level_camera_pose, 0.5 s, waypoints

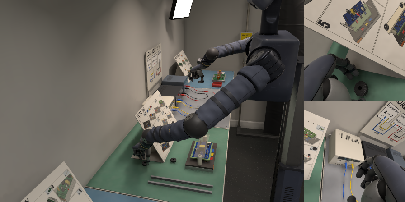R 257 510 1605, 0 100 0, -69 0 72, 24, tips 16 20 106, 16 74 107, 6 43 74, -10 40 66, -21 39 59. L -73 788 1178, 0 100 0, 46 0 -89, 46, tips 15 -16 125, 24 -77 126, 6 -78 125, -10 -41 66, -21 -39 60. Base. Camera 822, -2 36 93, 100 5 0
R564627651500600500431500572024t500500500i500500500m500500500r500500500l500500500 L482697545500600500546500411046t500500500i500500500m500500500r500500500l500500500 B500500500

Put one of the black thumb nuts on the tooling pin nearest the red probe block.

Rm500500499 L482702545500600500546500411046i500501500
